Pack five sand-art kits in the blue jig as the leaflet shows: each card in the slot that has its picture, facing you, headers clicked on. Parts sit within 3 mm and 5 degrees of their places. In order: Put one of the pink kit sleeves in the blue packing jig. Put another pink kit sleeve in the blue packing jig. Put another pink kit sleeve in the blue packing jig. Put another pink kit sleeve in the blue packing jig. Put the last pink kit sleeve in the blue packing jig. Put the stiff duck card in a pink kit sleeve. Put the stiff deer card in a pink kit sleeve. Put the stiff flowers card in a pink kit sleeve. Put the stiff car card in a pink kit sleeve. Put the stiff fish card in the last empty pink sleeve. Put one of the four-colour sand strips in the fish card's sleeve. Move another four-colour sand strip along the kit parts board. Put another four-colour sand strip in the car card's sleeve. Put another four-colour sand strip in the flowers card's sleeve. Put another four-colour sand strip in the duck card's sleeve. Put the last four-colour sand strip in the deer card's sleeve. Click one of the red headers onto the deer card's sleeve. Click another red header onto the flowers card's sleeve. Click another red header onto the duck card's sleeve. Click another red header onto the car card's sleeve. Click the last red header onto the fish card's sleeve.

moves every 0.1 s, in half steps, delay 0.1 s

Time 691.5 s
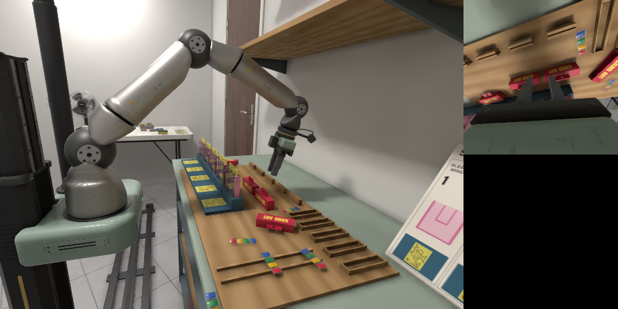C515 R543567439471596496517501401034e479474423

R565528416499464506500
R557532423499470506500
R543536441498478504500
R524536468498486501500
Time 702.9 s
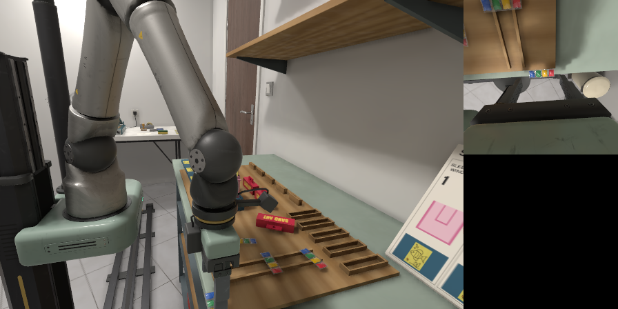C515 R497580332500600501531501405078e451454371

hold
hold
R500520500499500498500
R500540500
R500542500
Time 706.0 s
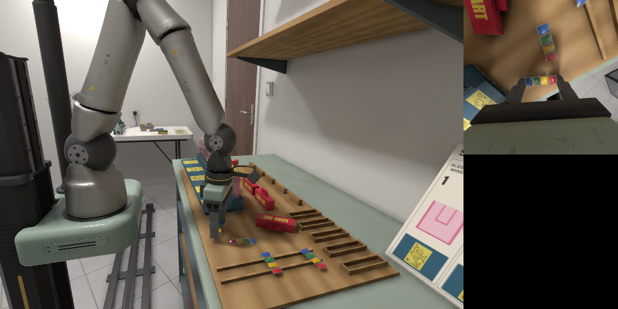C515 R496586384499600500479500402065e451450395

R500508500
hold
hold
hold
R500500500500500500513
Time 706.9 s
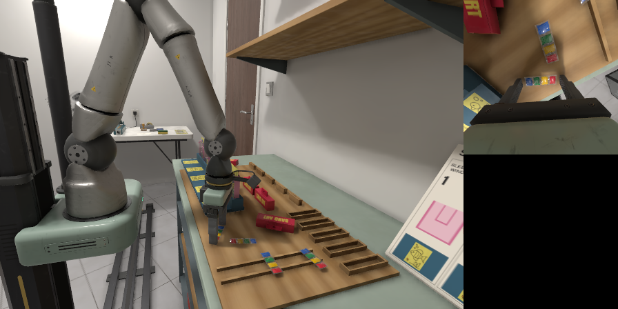C515 R496587385499600500480500402078e452450395

R500478500
R502454499
R505432497500498504500
R511422495503496512500
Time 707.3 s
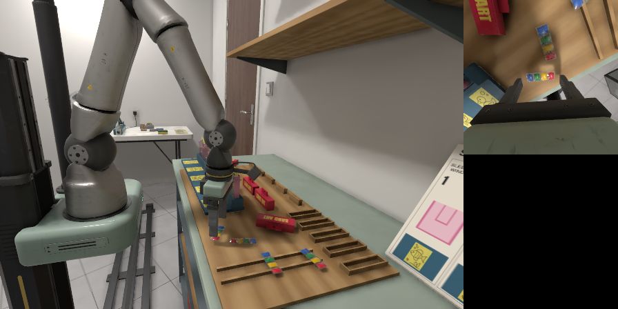C515 R496580384499600500480500402078e447448395

R530430490505490530500
R549448483507484548500
R564474478507480562500
R566498474504478569460
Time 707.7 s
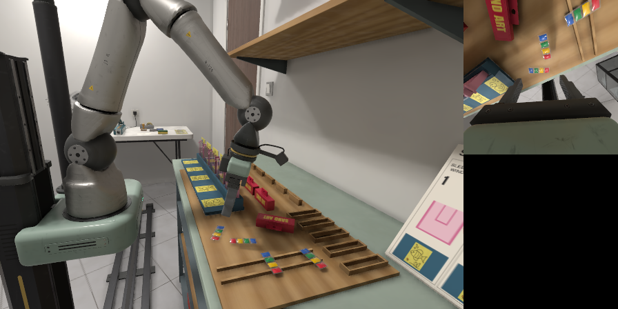C515 R504566381472596503489500401078e449449395

R561526477502480563460
R547548481501484549460
R527554487501490531500
R511548495500496514500
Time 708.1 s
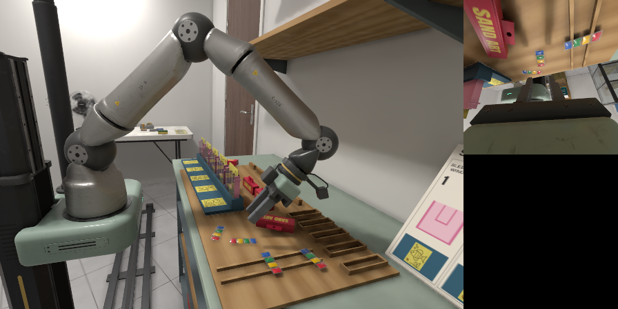C515 R516572377436576498503500400033e481470393

R502526499
R500510500
hold
hold
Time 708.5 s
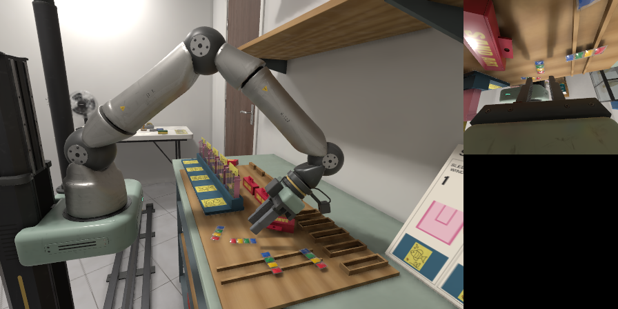C515 R516577377433574497504500400033e487477393

hold
hold
R503520501
R503538501501498497500
R500542500
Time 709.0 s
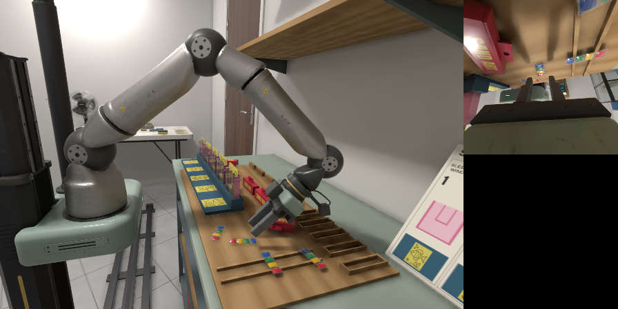C515 R517581377433575497504500400033e488479393

R498532501
R500520500
hold
hold
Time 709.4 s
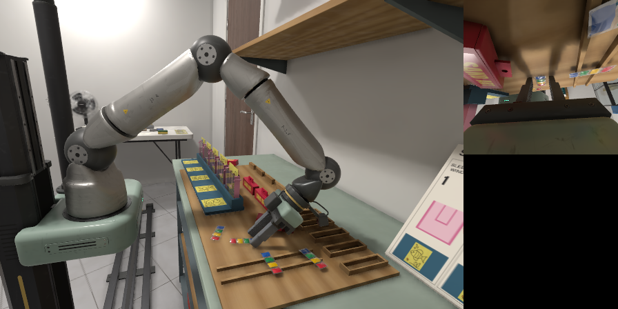C515 R517586377434575497504500400033e490481393

R500500500500500500479
hold
hold
hold
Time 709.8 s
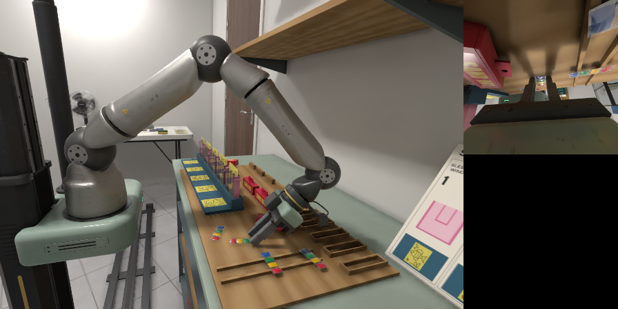C515 R517586377434575497504500400022e490481393

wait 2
R499478503
R494458506501500497500
R476448522501498487500
R457446544501498480500
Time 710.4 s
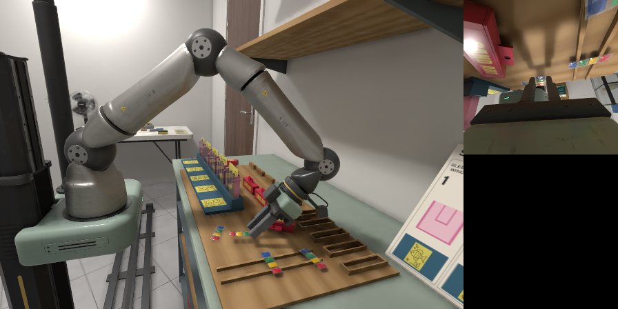C515 R515580378436576497505500400022e487478393

R443444567502496473500
R439448582502496470500
R442454595504496469500
R449460602504494469500
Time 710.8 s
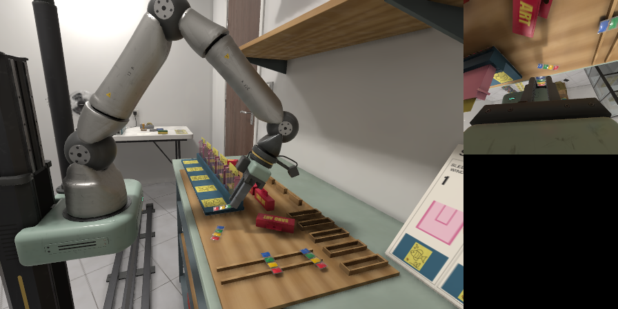C515 R503568394454589496508500400022e466458399

R456466609503494472500
R461468613504494473500
R467472614504492473500
R469472618505492475500
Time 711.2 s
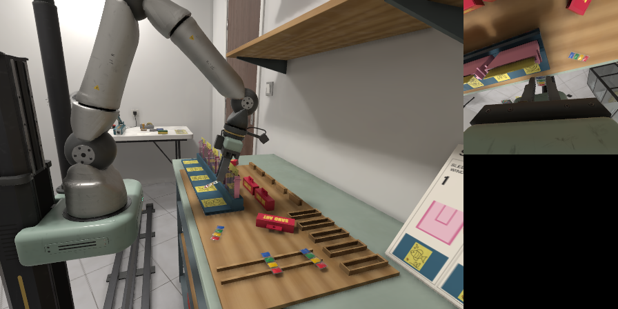C515 R493560421477597497514500401022e439446404

R470474619504494476500
R472474618505494475500
R473474620505492475500
R473474620505492475500
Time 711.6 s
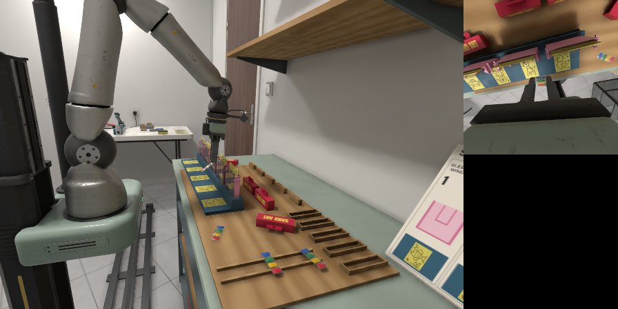C515 R487555445494600499518500402022e429444406

R471474621508492471500
R470472619510492467500
R473472620511492462500
R473472620512492456500
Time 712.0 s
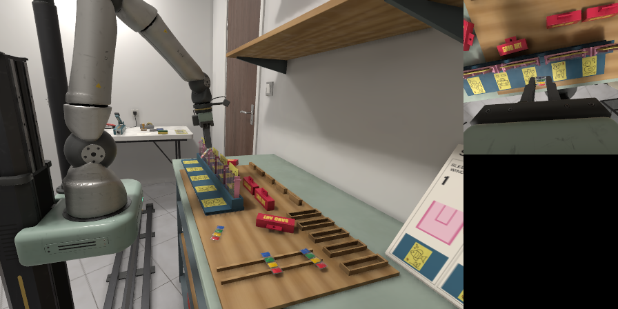C515 R481549471517598504524500403022e424443408

R473472613515494450500
R475472609516494444500
R480480601518492443500
R486488592517494446500
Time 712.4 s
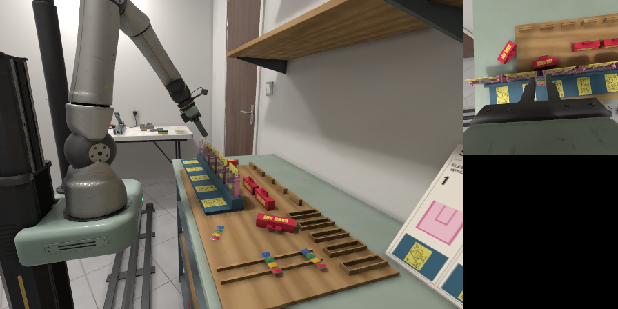C515 R475543496553583516529499404022e422444414

R499502565514496462500
R511518536509498480500
R515516512503498491500
hold
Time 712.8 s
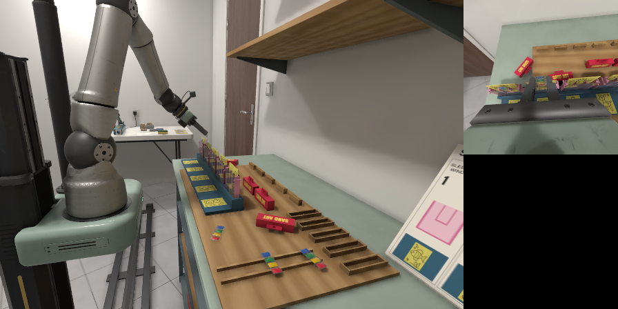C515 R475544509570567524532500405022e425447425

hold
hold
R500502500
hold
R500502500
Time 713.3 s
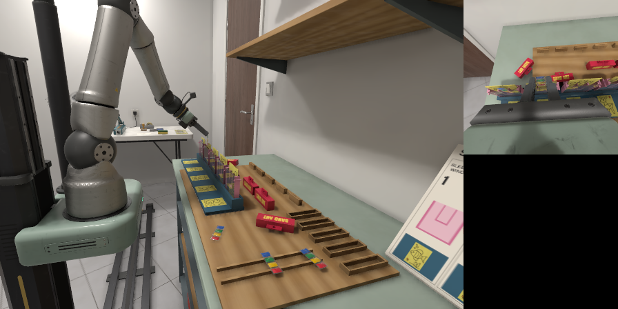C515 R475545509571566524533500405022e425447426

R502504499500502500500
R502508499
R500512500
R499518498
